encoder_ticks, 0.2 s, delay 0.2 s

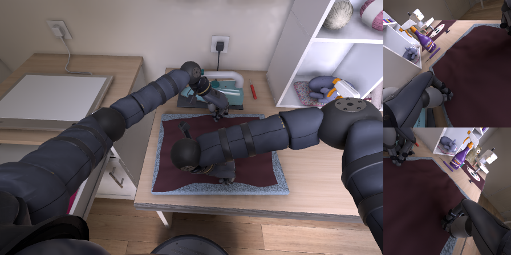R joints 82 -2 -112 104 -110 107 -11, 383 2 777, 0 0 -100, 50 -86 0, 0, tips 14 44 124, 22 50 125, 4 56 124, -12 49 122, -28 51 109. L joints 58 17 -55 60 82 -70 -56, 614 50 777, 0 0 -100, -11 99 0, 0, tips 12 -47 124, 21 -51 126, 4 -54 124, -13 -47 122, -27 -49 109. Torso joints 630. Base. Head 15 52. Camera 121 20 1335, 59 16 -79, 26 -97 0
2984,2029,769,3228,792,3263,1923,0,14,44,124,22,50,125,4,56,124,-12,49,122,-28,51,109,2704,2242,1419,2726,2979,1249,1408,0,12,-47,124,21,-51,126,4,-54,124,-13,-47,122,-27,-49,109,630,0,0,2048,2218,2641

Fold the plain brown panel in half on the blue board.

2982,2028,766,3224,790,3262,1922,0,21,82,100,18,27,114,4,47,119,-12,49,122,-28,50,109,2703,2241,1419,2723,2979,1249,1406,0,21,-90,97,18,-24,112,5,-44,119,-13,-46,122,-27,-49,109,630,0,0,2048,2218,2641
